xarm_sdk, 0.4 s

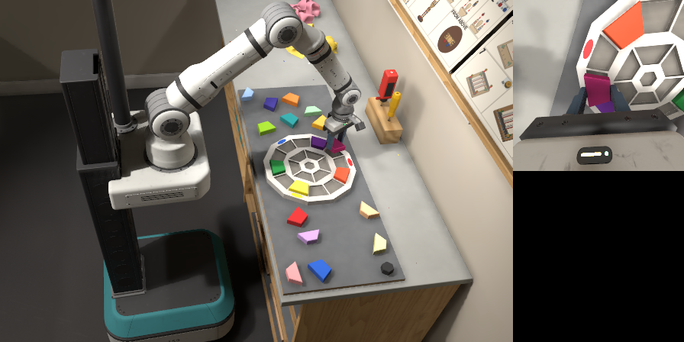R 628 60 80, -1 0 -100, -88 -47 1, 44. Base. Camera 26 -1119 1311, 18 65 -74, 98 -20 6
arm.set_servo_cartesian([628.1, 60.0, 79.5, 179.6, -0.1, -62.2])
arm.set_gripper_position(340)
base.move(0.0, 0.0, 0.0)

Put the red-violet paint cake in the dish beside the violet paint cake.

arm.set_servo_cartesian([627.6, 61.1, 77.3, 179.7, 0.1, -62.2])
arm.set_gripper_position(267)
base.move(-0.1, 0.0, 0.0)
